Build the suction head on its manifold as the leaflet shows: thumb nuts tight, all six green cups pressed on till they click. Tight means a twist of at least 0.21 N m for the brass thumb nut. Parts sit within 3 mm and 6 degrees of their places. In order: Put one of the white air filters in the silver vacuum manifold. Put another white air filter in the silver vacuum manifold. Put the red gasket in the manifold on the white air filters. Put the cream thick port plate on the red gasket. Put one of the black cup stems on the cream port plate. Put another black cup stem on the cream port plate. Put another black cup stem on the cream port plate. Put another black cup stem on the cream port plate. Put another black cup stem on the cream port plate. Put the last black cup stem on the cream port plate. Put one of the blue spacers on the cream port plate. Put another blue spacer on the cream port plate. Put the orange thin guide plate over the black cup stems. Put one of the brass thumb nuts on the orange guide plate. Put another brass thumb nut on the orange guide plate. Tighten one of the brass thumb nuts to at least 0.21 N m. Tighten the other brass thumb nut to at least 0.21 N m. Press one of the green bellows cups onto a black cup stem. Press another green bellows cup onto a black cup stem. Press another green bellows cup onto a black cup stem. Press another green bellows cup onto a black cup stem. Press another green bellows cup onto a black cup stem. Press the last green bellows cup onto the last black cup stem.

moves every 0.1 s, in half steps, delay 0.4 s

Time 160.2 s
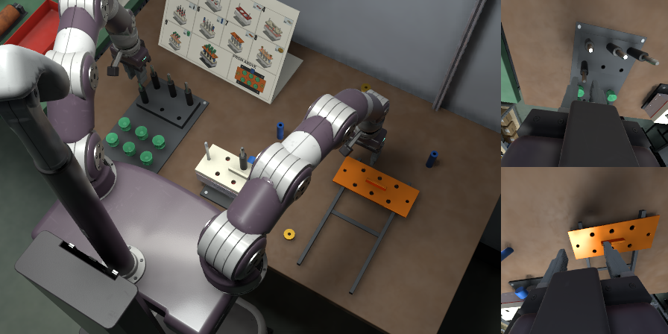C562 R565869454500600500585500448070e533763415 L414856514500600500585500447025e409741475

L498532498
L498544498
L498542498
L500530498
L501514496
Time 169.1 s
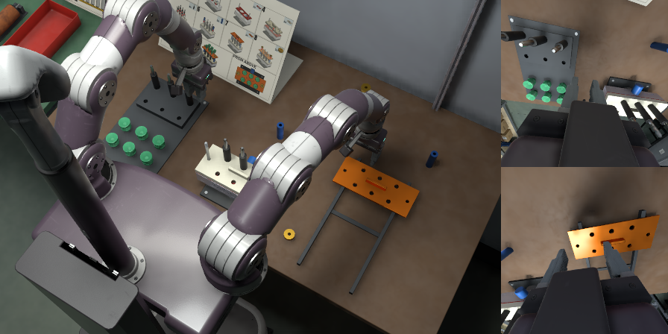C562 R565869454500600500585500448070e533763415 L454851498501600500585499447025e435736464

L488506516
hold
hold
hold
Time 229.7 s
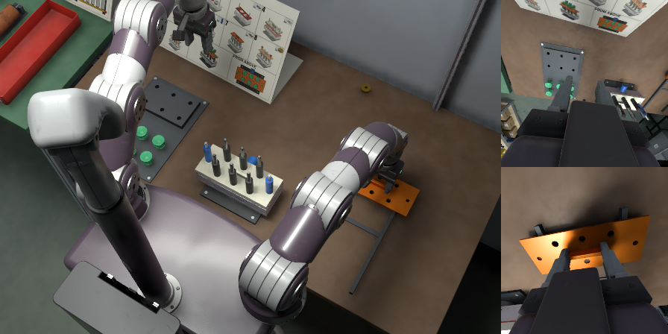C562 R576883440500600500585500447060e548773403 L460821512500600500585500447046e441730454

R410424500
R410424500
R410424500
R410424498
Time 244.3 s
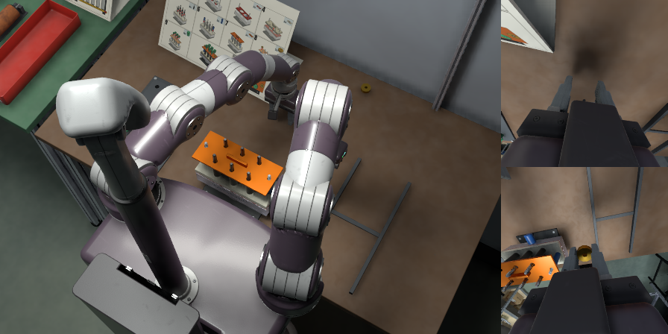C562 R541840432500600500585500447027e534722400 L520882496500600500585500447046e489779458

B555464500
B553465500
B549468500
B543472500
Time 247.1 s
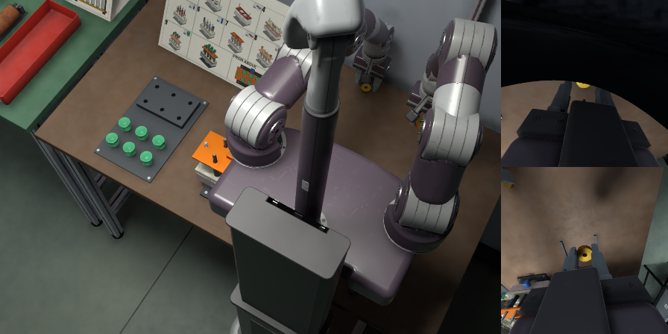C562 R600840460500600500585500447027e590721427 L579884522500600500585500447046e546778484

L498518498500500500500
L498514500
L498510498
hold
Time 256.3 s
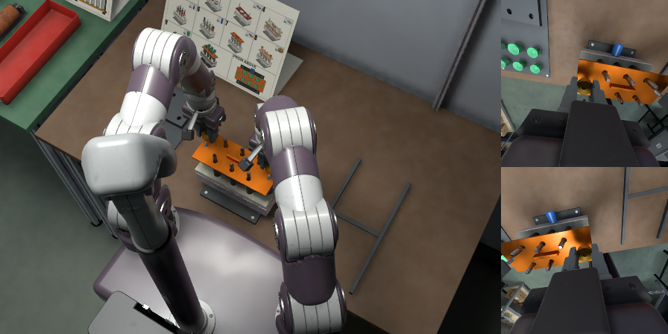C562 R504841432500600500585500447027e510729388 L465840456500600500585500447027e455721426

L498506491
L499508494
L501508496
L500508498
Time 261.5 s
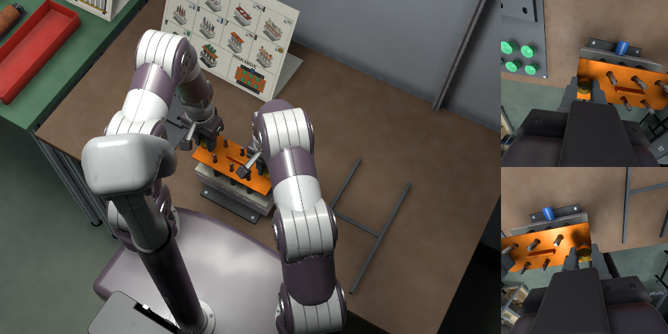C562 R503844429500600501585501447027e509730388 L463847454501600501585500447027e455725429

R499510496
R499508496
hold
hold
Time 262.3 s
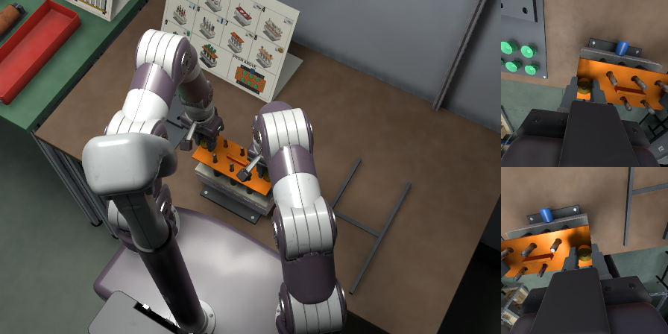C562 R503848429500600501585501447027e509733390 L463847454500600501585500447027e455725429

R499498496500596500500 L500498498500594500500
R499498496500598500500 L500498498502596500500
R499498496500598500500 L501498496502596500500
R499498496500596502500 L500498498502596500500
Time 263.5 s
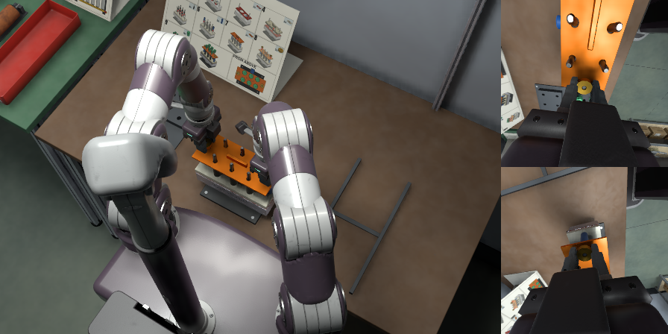C562 R503848429500600501436501423027e509733390 L463847454500600500436501423027e455726429

R499498496500500500500
hold
hold
R499498496500454500515 L500498498502458500514
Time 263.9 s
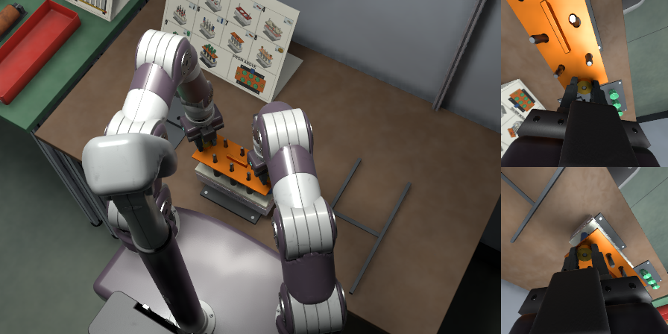C562 R503848429500600501410500457027e509733390 L463847454500600500410500457027e455726429

R499498496500410500513 L500498498502416500513
R499498496500390500500 L501498496500400500500
R501498496500388500500 L501498496500398498500
R502500498500390500500 L500498498500398500500
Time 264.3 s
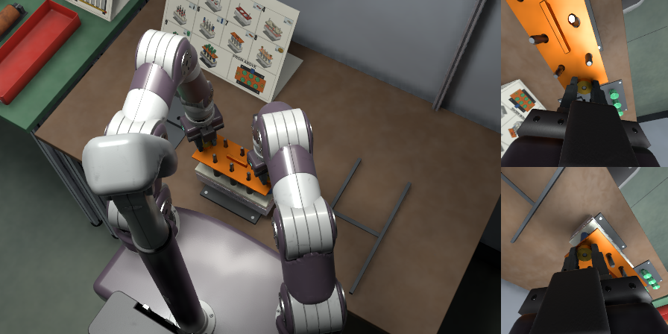C562 R503848429500600501410500457027e509733390 L463847454500600500409500458027e455726429

R502500498500390500500 L500498498500400500500
R500498498500390500500 L501498496500400500500
R501498496500390500500 L501498496500398500500
R501498496500390500500 L501498496500398500500
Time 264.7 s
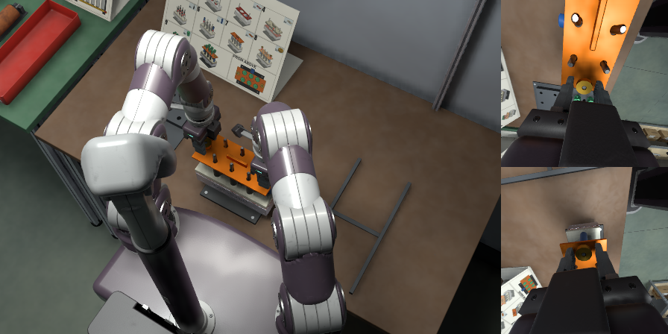C562 R503848429500600501461501408040e509733390 L463847454501600501456501410040e455726429

R501498496500390500500 L501498496500398500500
R500498498500390500500 L500498498500398500500
R500498498500390500500 L500498498500400500500
R500498498500390500500 L500500498500400498500
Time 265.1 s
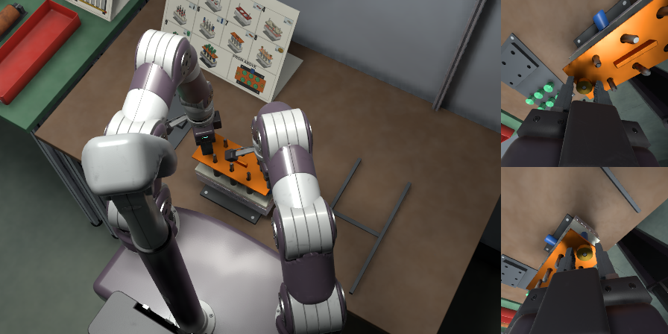C562 R503848429500600501550501413040e509733390 L463847454500600501537501407040e455725429

R501498496500392500500 L501498496500400498500
R501498496500390500500 L501498496500398500500
R501498496500390500500 L501498496500398500500
R500498498500390500500 L500498498500398500500
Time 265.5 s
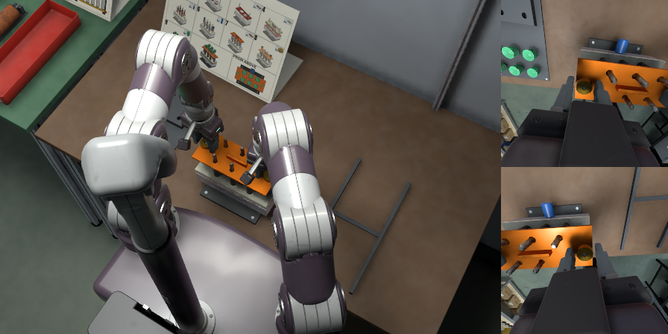C562 R503848429500600501594501467040e509733390 L463847454500600501586501450040e455725429

R500500498502390500500 L500498498500400498500
R500498498502390500500 L500498498500400498500
R501498496500390498500 L501498496500398500500
R501498496500390498500 L501498496500398500500
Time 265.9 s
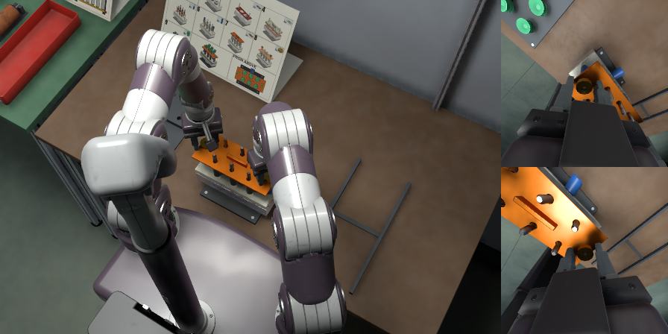C562 R503848429499600501584500555040e509733390 L463848454500600501595500531040e456726429

R500498498502390500500 L501498496500400500500
R500498498502390500500 L500498498500400498500
R501498496500390500500 L500498498500398498500
R501498496500390500500 L501498496500398500500
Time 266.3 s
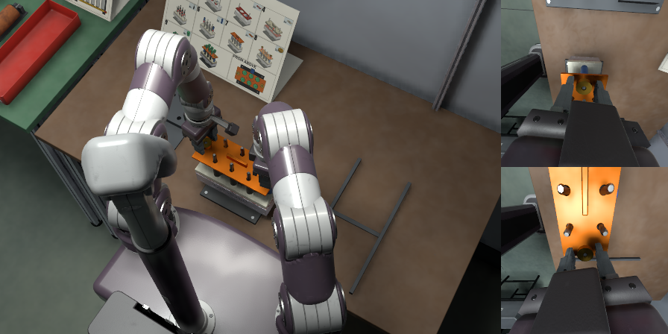C562 R503848429500600501528499596040e509733390 L463848454500600501556499583040e455726429

R500498498502390500500 L501498496500400500500
R500498498502390500500 L501498496500400500500
R501498496500398500500 L500498498500406500500
R500498498500436500500 L500498498500440500500
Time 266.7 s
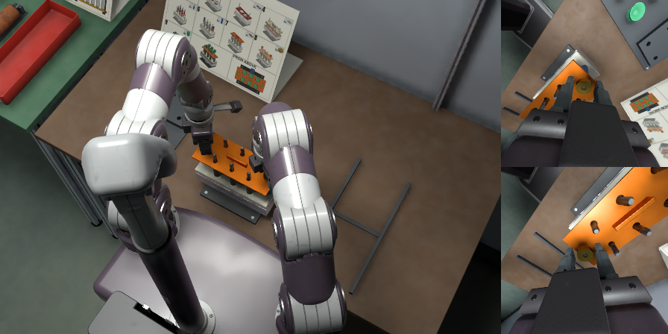C562 R503848429499600501449499586040e509733390 L463848454501600501485499599040e455726429

R500498498502476500500
hold
hold
R501498496500546500460 L501498496500546500460
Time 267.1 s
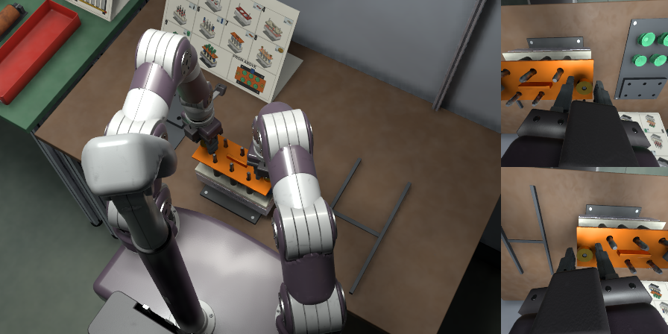C562 R503848429499600500402499518040e509733390 L463848454500600501419500559040e455726429

R500500498500590500500 L501498496502590500500
R500500498500608500500 L500498498502608500500
R500500498500610500500 L500498498500610500500
R500500498500612500500 L500498498500610502500
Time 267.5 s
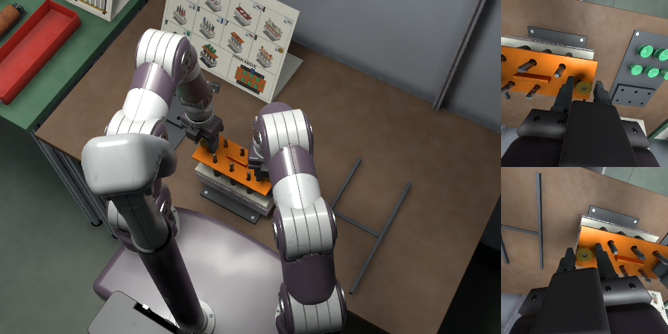C562 R503848429499600501401499513040e509733389 L463848454500600501417500556040e455726429

R501500496500612502500 L500498498502610502500
R501500496500610502500 L500498498502610500500
R501500496500610502500 L500498498500610500500
R501500496500610500500 L500498498502610500500
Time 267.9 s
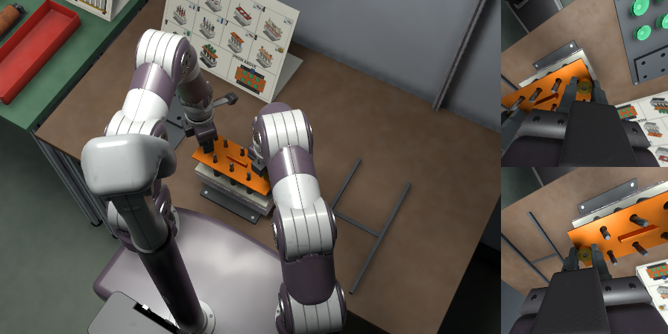C562 R503848429500600501443499582027e509733389 L463848454501600501485499599029e455726429

R501500496500610500500 L500498498502610500500
R501500494500610502500 L500498498502610500500
R501500494500610502500 L500498498502610500500
R501500494500610502500 L500498498502610500500
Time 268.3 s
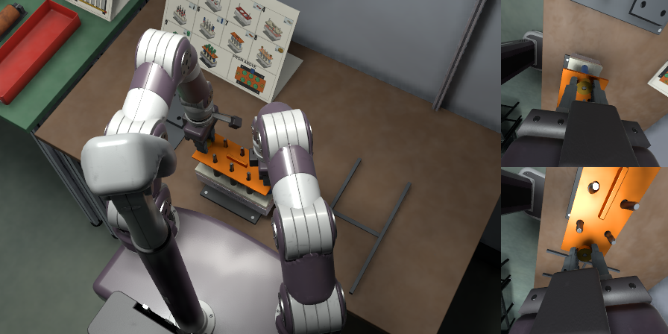C562 R503848429500600501511499599027e509733389 L463848454500600501553499585029e455726429

R501500494498608502500 L500498498502610500500
R499500494498610502500 L500498498502610500500
R499500494500610502500 L500498498502610500500
R499500494500610502500 L500498498502610500500
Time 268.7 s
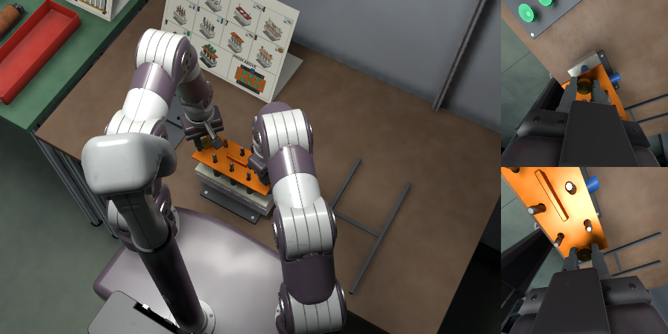C562 R503848430500600502585499552027e509733390 L463848454501600501600499509029e455726429

R499500494500610502500 L500498498502610500500
R499500494500610502500 L500498498502610502500
R497500493500610502500 L500498498502610502500
R497500493500610502500 L500498498502610500500
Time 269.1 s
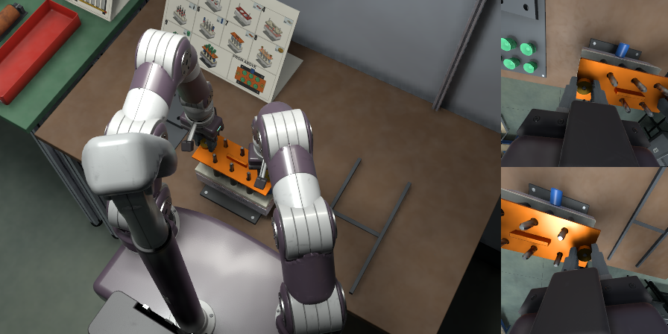C562 R503848430500600502597500474027e509733390 L463848454501600501575500434029e455726429

R497500495500608502500 L500498498502610500500
R497500495500610502500 L500498498502610500500
R497500495502610502500 L500498498502610500500
R497500495502610502500 L500498498502610500500
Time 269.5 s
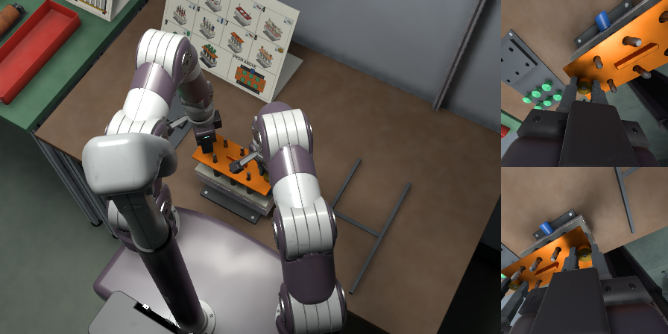C562 R503848430500600501556501417027e509733390 L463848454500600500513500401029e455726429

R497500495502610502500 L500498498502610498500
R497500497502610502500 L500498498502610498500
R498500498500602502500 L500498498502602500500
R498500498500564500500 L500498498500564500500
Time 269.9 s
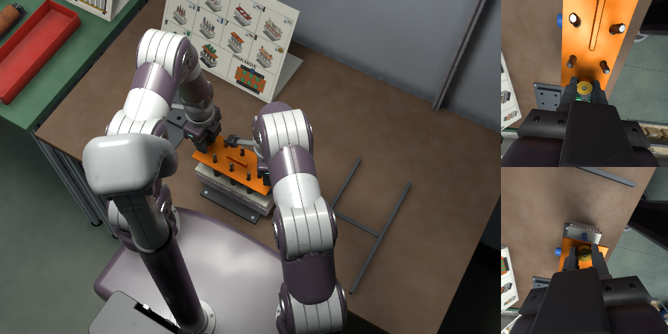C562 R503848429500600501478501402027e509733390 L463848454500600501437500422029e456726429

hold
hold
hold
R498500498502456500514 L500498498500456500515
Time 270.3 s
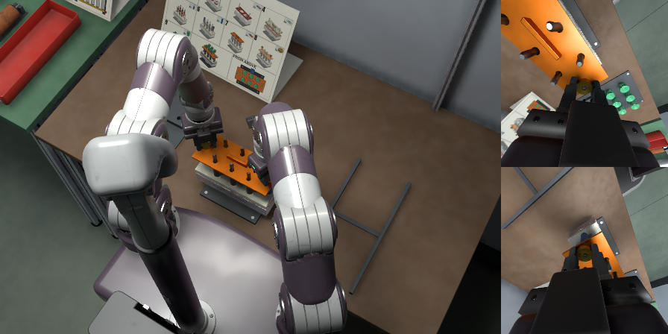C562 R503848429500600501415500447027e509733390 L463848454500600501400500491029e456726429

R498500498502410500513 L500498498500410500511
R498500498500390500500 L500498498500390498500
R500498498500388500500 L501498496500390500500
R500498498500390500500 L501498496500390500500
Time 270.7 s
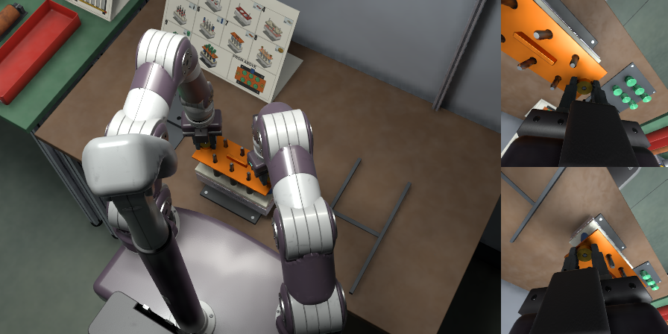C562 R503848429500600501412500453027e509733390 L463848454500600501400500497029e455726430

R501498496500390500500 L501498496500390500500
R500498498500390500500 L501498496500390500500
R500498498500390500500 L501498496500390500500
R500500498500390500500 L501498496500392500500
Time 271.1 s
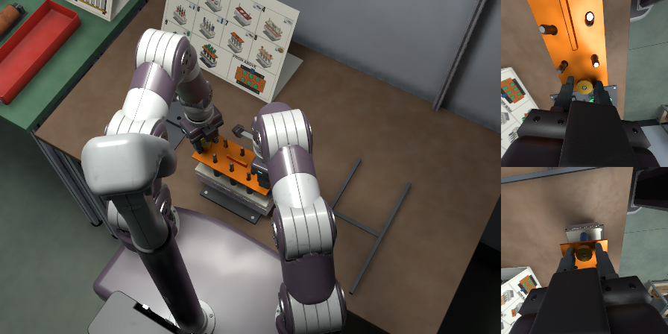C562 R503849429500600501472501404040e509733390 L463848454500600501432501427040e455726430

R501500496500390500500 L500498498500392500500
R501498496500390500500 L500498498500390500500
R500498498500390500500 L501498496500390498500
R500498498500390500500 L501498496500390498500
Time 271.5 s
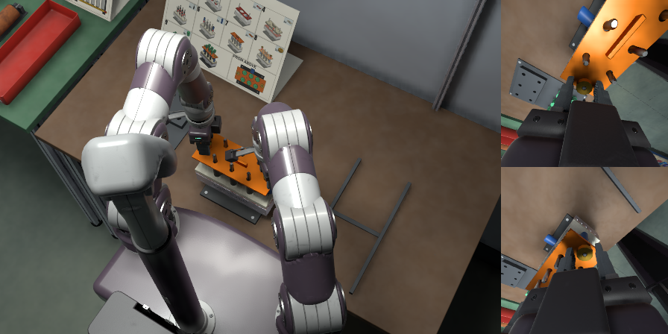C562 R503849429500600501550501413040e509733390 L463848454500600501507501400040e456726430

R501498496500392500500 L500498498498390500500
R501498496500392500500 L500498498498390500500
R500498498500390500500 L501498496500390500500
R500498498502390500500 L501498496500392500500
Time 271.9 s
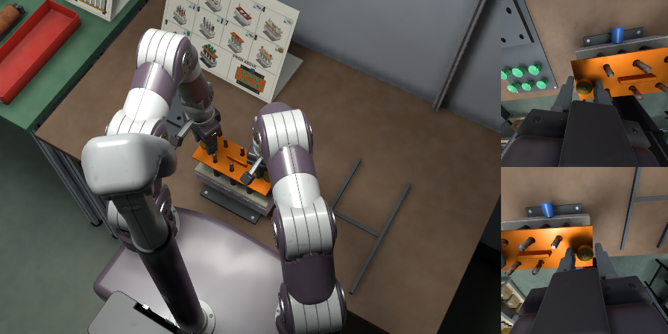C562 R503849429500600501595501467040e509733390 L463848454500600501570501428040e456726429

R501498496502390500500 L501498496500390498500
R501498496500390500500 L500498498500390498500
R500498498500390498500 L500498498500390500500
R500500498502390498500 L501498496500390500500
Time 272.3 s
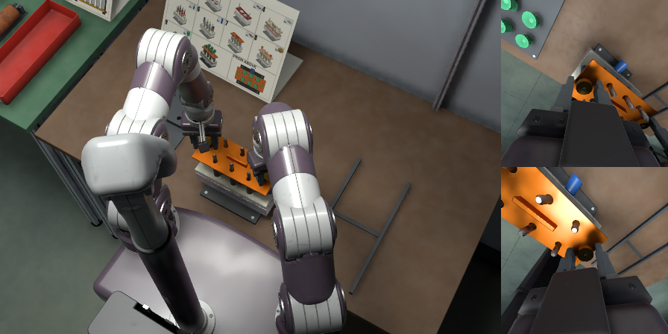C562 R503849429500600501589500546040e509734390 L463848454500600501600500502040e456726430

R500500498500390500500 L501498496500392500500
R501498496500390500500 L501498496500392500500
R501498496500392500500 L500498498500390500500
R501498496502390500500 L500498498500390500500
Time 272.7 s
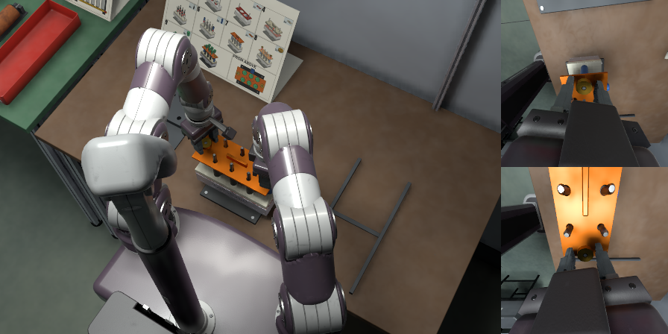C562 R503849429500600501527499596040e509733390 L463848454500600501567499574040e456726430

R500498498502390500500 L501498496500390500500
R500498498500390500500 L501498496500390500500
R501498496500398500500 L500496498502398500500
R501498496500436500500 L500498498502436500500
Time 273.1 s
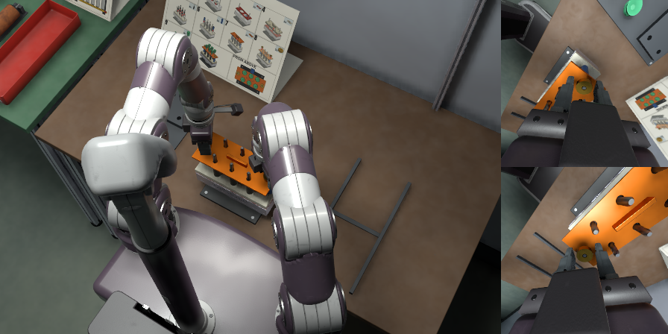C562 R503849429500600501449499586040e509734390 L463848454500600501493499600040e456726430

L501498496500476500500
hold
R500498498502500500500
hold
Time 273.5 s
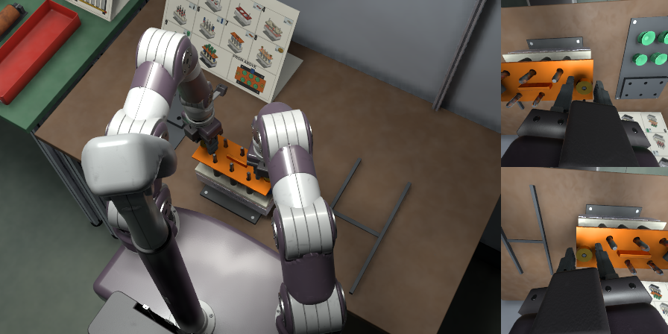C562 R503849429499600501402499518040e509734390 L463848454500600501420499560040e456725430

hold
R501500496500546500460 L500498498502546500460
R501500496500592500500 L500498498502592500500
R500498498500610500500 L501498496500610500500
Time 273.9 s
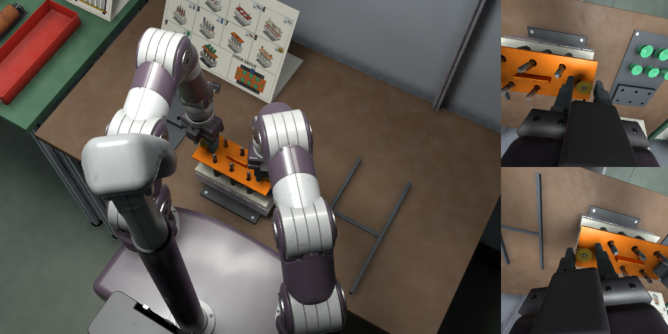C562 R503849429500600501401499513040e509733390 L463848454500600501417500556040e456725430

R500498498500610500500 L501498496500610500500
R500498498500610500500 L500498498500610500500
R500498498500610500500 L500498498500610500500
R500498498500610500500 L500498498502610500500
